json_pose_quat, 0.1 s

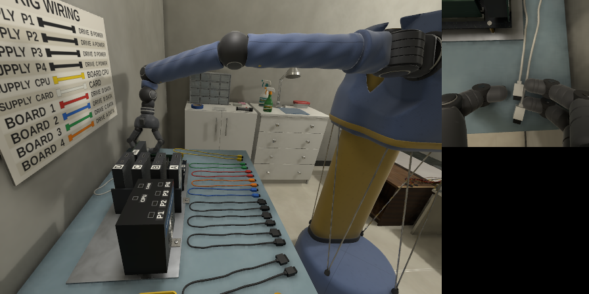R -58 -1165 809, 35 -2 -94, -6 -100 0, 23, tips 0 -23 159, 15 22 160, -15 22 160. Base. Camera 788 -901 1231, -91 9 -41, 7 100 7
{"arm": {"position": [-0.058, -1.165, 0.809], "rotation": [0.004, 0.984, -0.029, 0.177], "gripper": 0.023, "thumb": [0.000, -0.023, 0.159], "index": [0.015, 0.022, 0.160], "middle": [-0.015, 0.022, 0.160]}, "base": [0.000, 0.000, 0.000]}

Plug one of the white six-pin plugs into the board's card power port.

{"arm": {"position": [-0.059, -1.164, 0.808], "rotation": [0.003, 0.984, -0.029, 0.177], "thumb": [0.000, -0.024, 0.159], "index": [0.015, 0.023, 0.160], "middle": [-0.015, 0.023, 0.160]}}
